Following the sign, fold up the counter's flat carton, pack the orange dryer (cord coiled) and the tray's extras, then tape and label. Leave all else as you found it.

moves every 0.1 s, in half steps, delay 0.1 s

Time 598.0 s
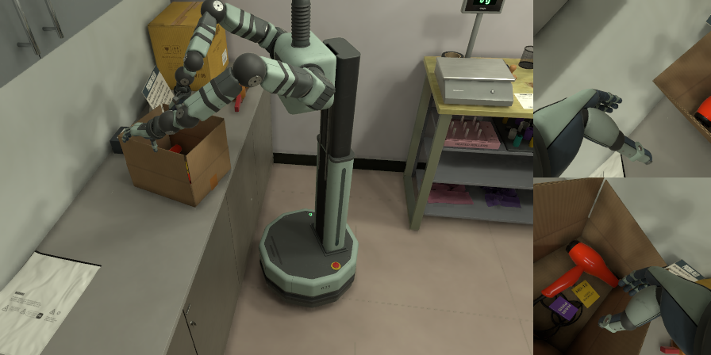C540 R401709591524596486417528548058t513504605i518574606m503574605r490575602e441618633 L380690526469592522588537470081t512511603i518410604m503411605r489410602e476621509

R487464599503504507500
R490486604501504508500
R491508608500502506500
R493522607502502506500
R493536603502502506500
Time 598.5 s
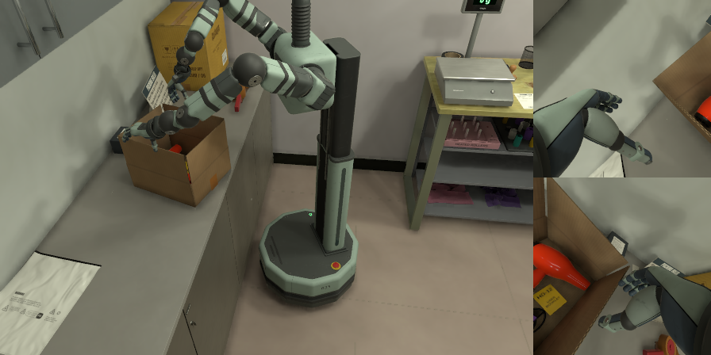C540 R397701616517598487416521551058t513504605i518574606m503574605r490575602e444611653 L380690526469592522588537470081t512511603i518410604m503411605r489410602e476621509

R493544596502502506500e491528567
R492550594504504505500e489536566
R491554593504504505500e489538557
R490558591504502505500
R492560588504502505500
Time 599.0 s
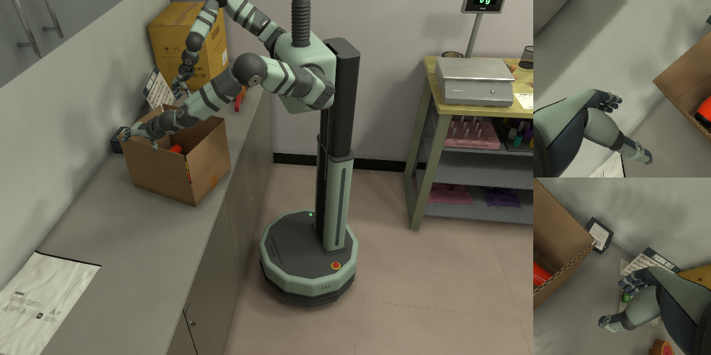C540 R394713641512599489417516553058t513504605i518575606m503574605r490575602e443618671 L380690526469592522588537470081t512511603i518410604m503411605r489410602e476621509

R491562586504504505500
R487564583504504505500
R485566584505504507500
R483566583505504507500
R482564581505504507500
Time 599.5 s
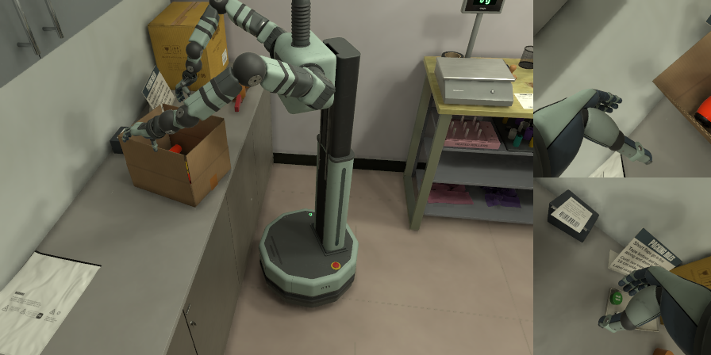C540 R390730664508599492418511556058t513504605i518575606m503574605r490575602e442628683 L380690526469592522588537470081t512511603i518410604m503411605r489410602e476621509

R483564579507504506500
R481566578508504508500
R480566576508504508500
R481556564505504507500
R487542551504504505500
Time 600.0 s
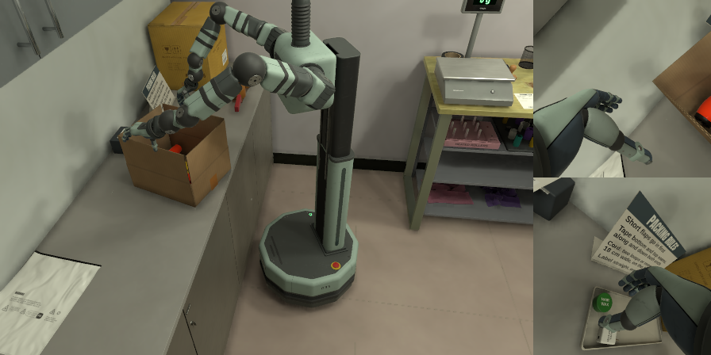C540 R384747685502600498420503560058t513504605i518575606m503574605r490575602e439641688 L380690526469592522588537470081t512511603i518410604m503411605r489410602e476621509

R492522527
hold
R502496499501500502500
hold
hold
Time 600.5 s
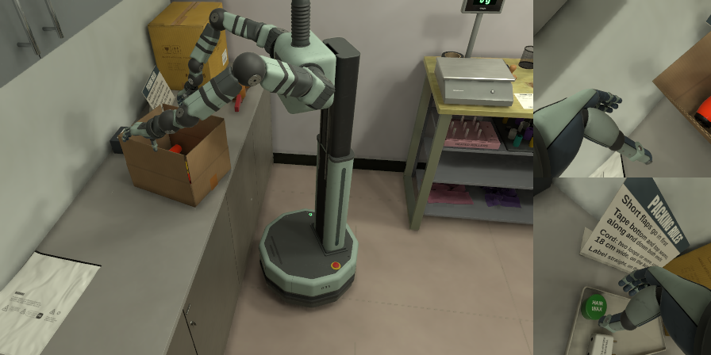C540 R381753692500600500421500561058t513504605i518575606m503574605r490575602e438647689 L379690526469592522588537470081t512511603i518410604m503411605r489410602e476621509

hold
hold
R503498497
R502498495
hold
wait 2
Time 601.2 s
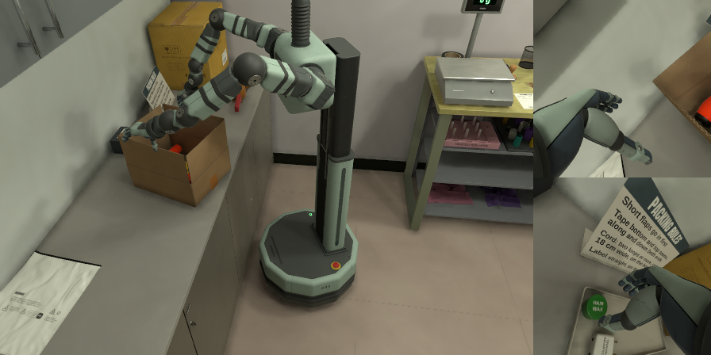C540 R381753691500600500421500561058t513504605i518575606m503574605r490575602e438647689 L380690526469592522588537470081t512511603i518410604m503411605r489410602e476621509

hold
hold
R504496498
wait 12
R504510498500508500500t500502500i500498500m500499500r500498500
R504524498500516500500t500503500i500499500
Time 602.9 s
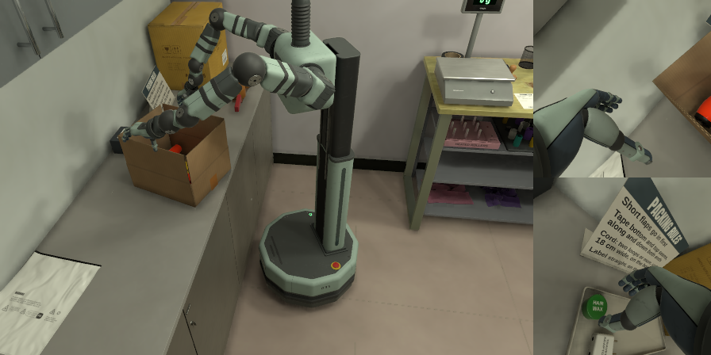C540 R381753691500600500421500561058t513504605i518574606m503574605r490575602e438646689 L380690526469592522588537470081t512511603i518410604m503411605r489410602e476621509

R506536498500520500500t500508500i500497500m500497500
R504538500500518500500t500501500i500499500m500499500
R504538500500512500500t500503500i500498500m500498500
R504532498t500497500i500501500m500501500
R504526498
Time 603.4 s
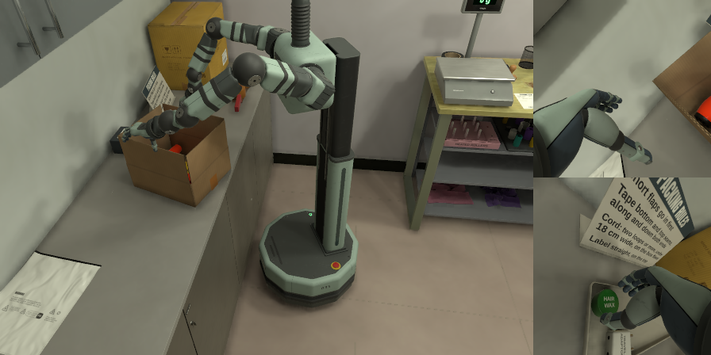C540 R382764691500600500430500572051t513509605i518572606m503572605r490573602e434656683 L379690526469592522588537470081t512511603i518410604m503411605r489410602e476621509

R502518499i500501500m500501500
R502510499
R502502499
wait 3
Ri500501500
Rt500503500i500498500m500496500r500496500
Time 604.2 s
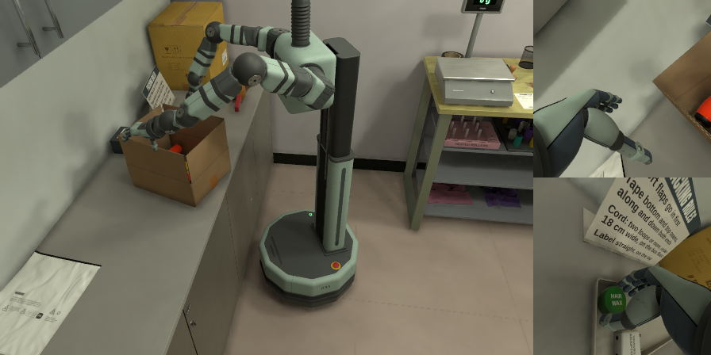C540 R382767691500600500430500572054t513506605i518573606m503573605r490573602e433658682 L380690526469592522588537470081t512511603i518410604m503411605r489410602e476621509

Rt500506500i500494500m500493500r500493500
Rt500510500i500491500m500490500r500490500
Rt500504500i500491500m500495500r500495500
Rt500503500i500496500m500495500r500495500
Rm500499500r500496500
Rt500508499i500497499m500498499r500496500
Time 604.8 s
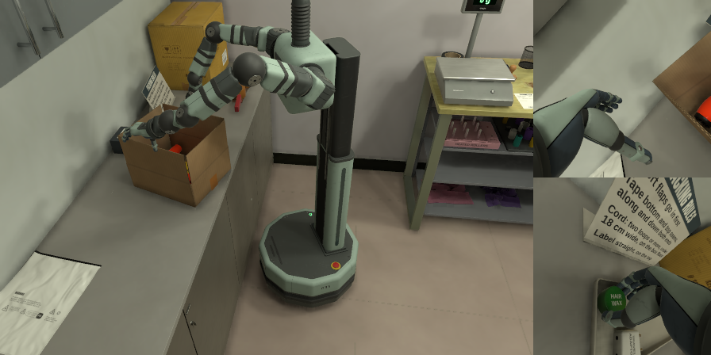C540 R382767691500600500430500572040t513512605i518565606m503564605r490564602e433658682 L380690526469592522588537470081t512511603i518410604m503411605r489410602e476621509

Rt501514498i500494499m500497499
Rt501515498i500493499m500496499
Rt501515497i499491499m500494499r500498500
Ri499490498r500497500
hold
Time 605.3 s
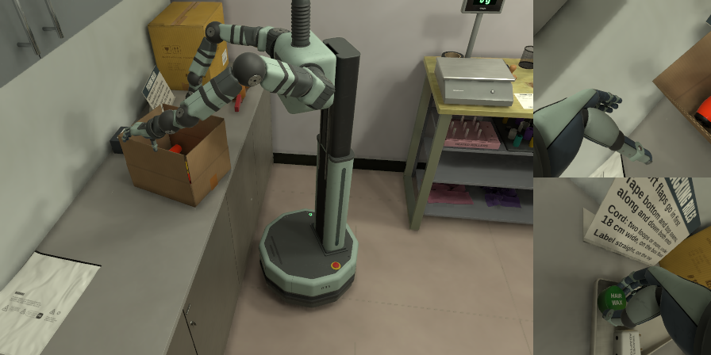C540 R382767691500600500430500572038t513514605i518565606m503564605r490559602e433658682 L380690526469592522588537470081t512511603i518410604m503411605r489410602e476621509

hold
hold
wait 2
R502486499
R503470497
R505448485501500502500e510466513
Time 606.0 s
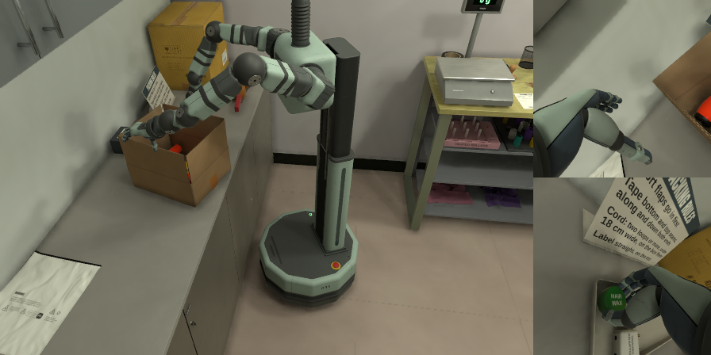C540 R382765691500600500430500572038t513514604i517564605m503563605r490557602e433657682 L379690526469592522588537470081t512511603i518410604m503411605r489410602e476621509

R508432468
R510418450501500502500
R509412440501500502500
R506410432499498503500
R503410429
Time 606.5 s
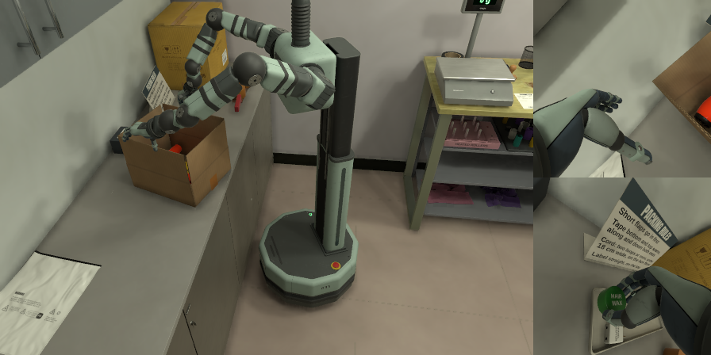C540 R383744679498600500430499571038t513514604i517564605m503563605r490557602e436642683 L380690526469592522588537470081t512511603i518410604m503411605r489410602e476621509

R500412428
R499416426498498501500
R499418425497498499500
R496418424497498499500
R493420421497496497500
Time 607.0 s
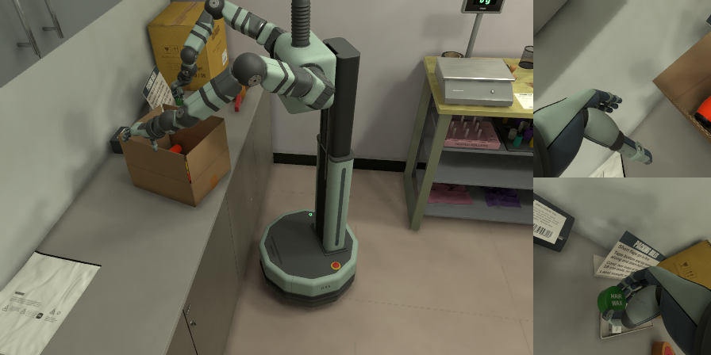C540 R383724661498600498429500570038t513514604i517564605m503563605r490557602e437630676 L380690526469592522588537470081t512511603i518410604m503411605r489410602e476621509

R492424419
R490428415497496497500
R491432412497494497500
R490438409496494495500
R489446407496494495500e505478420
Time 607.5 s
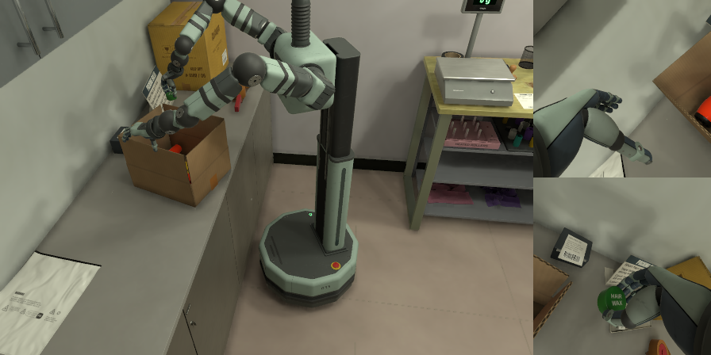C540 R380706639500600495426503567038t513514604i517564605m503563605r490557602e439620662 L380690526469592522588537470081t512511603i518410604m503411605r489410602e476621509

R490456400496494495500e503488414
R493468396497494497500
R497492395496492495500
R502514397496492495500
R511542407498494496500t500515498i500491499m501494499
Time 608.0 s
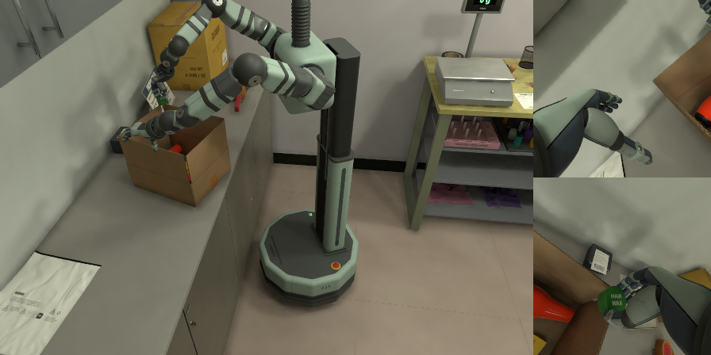C540 R379699612506600492422509562038t513514604i517564605m503563605r490557602e440617642 L380690526469592522588537470081t512511603i518410604m503411605r489410602e476621509

R518564419499494498500
R523580436
R527588450500496500500
R531596461
R533598469501498502500
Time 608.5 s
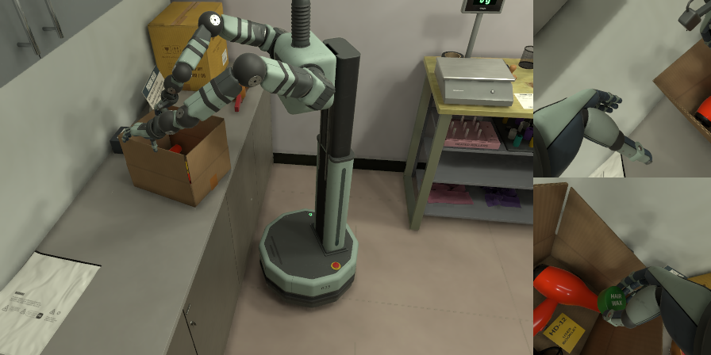C540 R384718593508599493420511559038t512514605i518564605m503564606r490557602e437629625 L380690526469592522588537470081t512511603i518410604m503411605r489410602e476621509

R533600475503498501500
R535602479503498503500
R537602484e494584470
R535600490503500503500
R529590497
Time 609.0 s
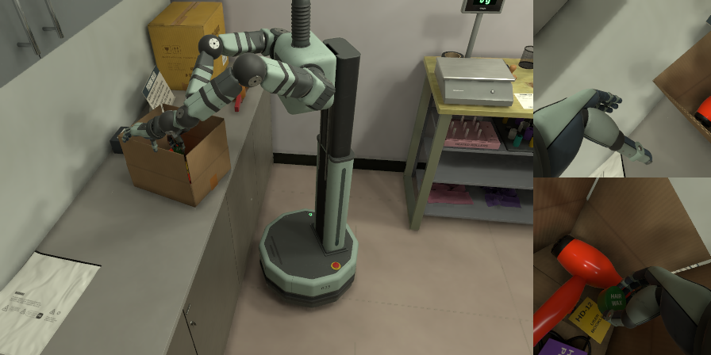C540 R393748587506600495419508559038t512514605i518564605m503564606r490557602e436651614 L380690526469592522588537470081t512511603i518410604m503411605r489410602e476621509

R521574498501500502500
R511554500
R504536500
R502518504
hold
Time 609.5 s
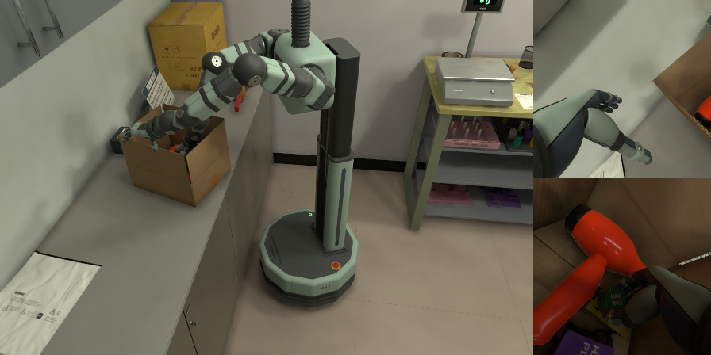C540 R396761586506600496419507559038t512514605i518564605m503564606r490557602e437661611 L380690526469592522588537470081t512511603i518410604m503411605r489410602e476621509

hold
hold
hold
hold
R502498506
hold
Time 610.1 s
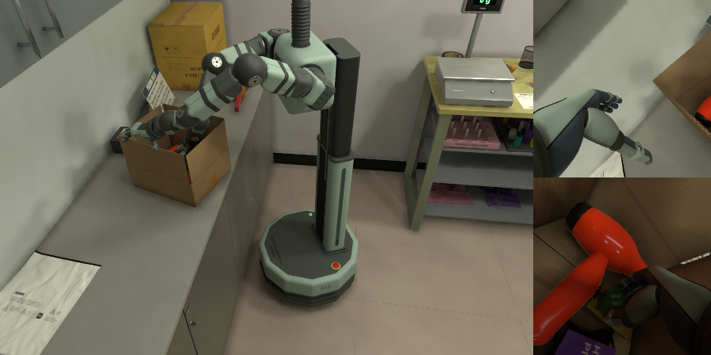C540 R396761586506600496419507559038t512514605i518564605m503564606r490557602e437662611 L380690526469592522588537470081t512511603i518410604m503411605r489410602e476621509

Rt502515497m500494498
R502498504
hold
hold
Rt501514498i499492499
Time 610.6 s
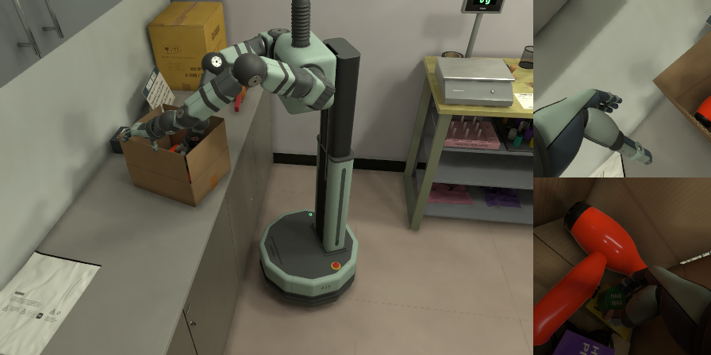C540 R396761587506600496419507559037t513514605i518564605m503563605r490557602e437662611 L380690526469592522588537470081t512511603i518410604m503411605r489410602e476621509

Rt500506499i500496499m500498499
Rt500499500i501500500m500501500
Ri500501500r500501500
Rm500501500
Rt500499500i500501500m500501500r500502500
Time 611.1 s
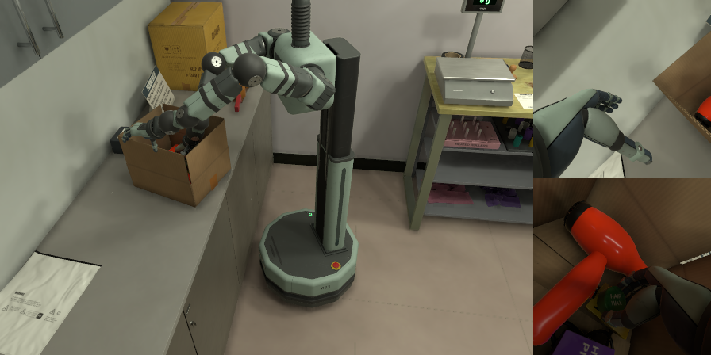C540 R396761587506600496419507559041t513512605i518566606m503565605r490558602e437662611 L380690526469592522588537470081t512511603i518410604m503411605r489410602e476621509

Rt500498500i500502500m500502500r500503500
Rt500495500i500505500m500505500r500507500
Rt500493500i500508500m500508500r500513500
Rt500493500m500508500r500514500
Rt500496500
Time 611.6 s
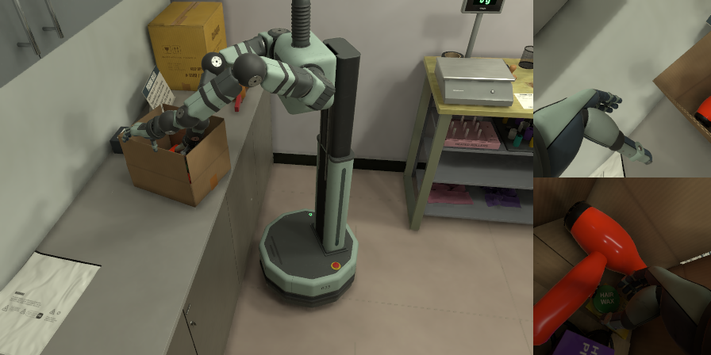C540 R396761587506600496419507559052t513507605i518572606m503571605r490568603e437662611 L380690526469592522588537470081t512511603i518410604m503411605r489410602e476621509

hold
hold
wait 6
R501482502r500499500
R502462504t500505500i499498500m501498500
R497434508501496502500t500501500i499499500m501499500
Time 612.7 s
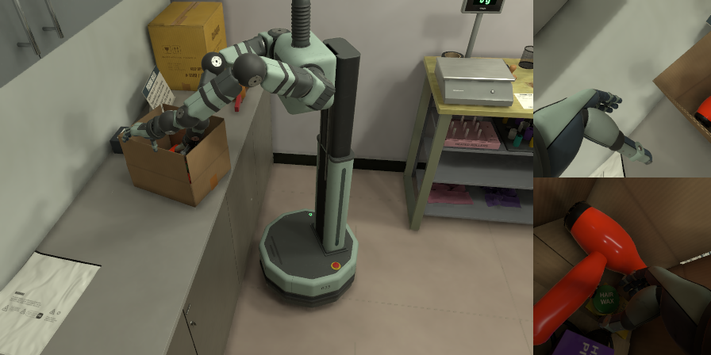C540 R396760587506600496419507559058t513504605i518574606m503575605r490575602e437661611 L380690526469592522588537470081t512511603i518410604m503411605r489410602e476621509

R492412512501490502500t500503500i500499500
R489398515500488500500t500499500
R489394520500486500500
R487394525499484503500
R486396530499484503500
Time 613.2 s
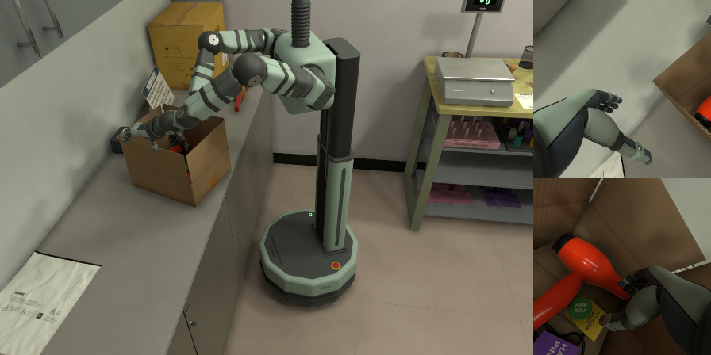C540 R393738589505600496415506552055t513506605i518573606m504574605r490574602e435642618 L380690526469592522588537470081t512511603i518410604m503411605r489410602e476621509

R488396533500484500500e508426560
R491398541500484500500e512432564
R494404552500484500500e516434574
R496414562500484500500e521442580
R501430580502484499500e520452589
